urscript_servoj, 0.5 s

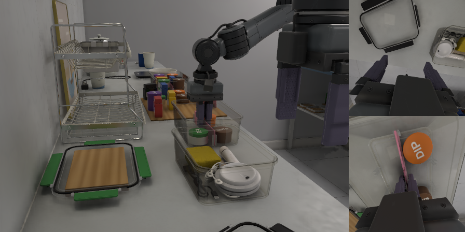R joints 2 -9 -19 69 29 -73 83, 402 -86 33, 0 0 -100, -100 2 0, 11. L joints 3 3 20 98 8 -102 -29, 419 409 197, 0 0 -100, 0 -100 0, 94. Torso joints 757. Base. Camera 674 758 324, -20 -93 -29, -98 21 0
servoj([0.0425, -0.1658, -0.3355, 1.2080, 0.4981, -1.2683, 1.4534]) # right
rq_move(225) # right
servoj([0.0488, 0.0499, 0.3552, 1.7087, 0.1481, -1.7740, -0.5024]) # left
rq_move(0) # left
set_torso([0.757])
set_base([0.000, 0.000, 0.0000])

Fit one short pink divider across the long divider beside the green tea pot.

servoj([0.0287, -0.1250, -0.4032, 1.3281, 0.5635, -1.3743, 1.4408]) # right
rq_move(223) # right
set_base([0.000, 0.000, -0.0001])
